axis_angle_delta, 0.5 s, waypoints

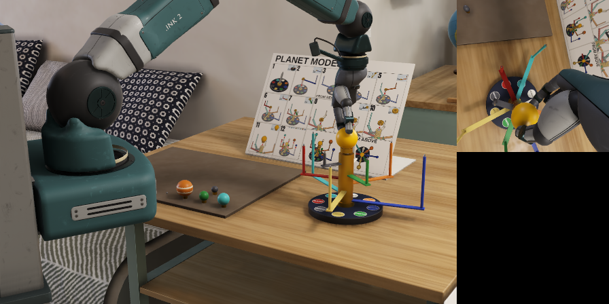R 632 125 995, -25 -55 -80, 33 73 -60, 24, tips 14 20 124, 15 72 125, 6 45 63. Base. Camera -169 -1032 1372, 40 87 -29, 91 -42 -3

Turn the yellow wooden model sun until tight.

position: 0.3 -0.7 -0.1; rotation: 0.00 -0.01 -1.00 65.3; gripper: 0.8; thumb: 0.4 1.2 -0.3; index: 0.2 -1.5 -0.3; middle: 0.0 0.0 0.0
base: 0.0 0.0 0.0
